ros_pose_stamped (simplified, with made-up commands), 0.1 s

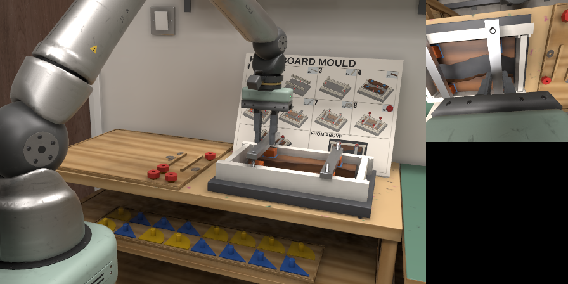R 545 -229 108, 0 0 -100, 1 100 0, 24. Base. Camera -430 -472 375, 90 35 -27, 36 -93 2
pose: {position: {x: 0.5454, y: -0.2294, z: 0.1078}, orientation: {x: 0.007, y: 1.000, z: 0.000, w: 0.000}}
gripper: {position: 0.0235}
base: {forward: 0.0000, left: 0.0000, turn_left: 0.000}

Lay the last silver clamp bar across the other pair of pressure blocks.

pose: {position: {x: 0.5455, y: -0.2293, z: 0.0929}, orientation: {x: 0.006, y: 1.000, z: 0.000, w: 0.001}}
gripper: {position: 0.0000}
base: {forward: 0.0000, left: -0.0002, turn_left: 0.000}
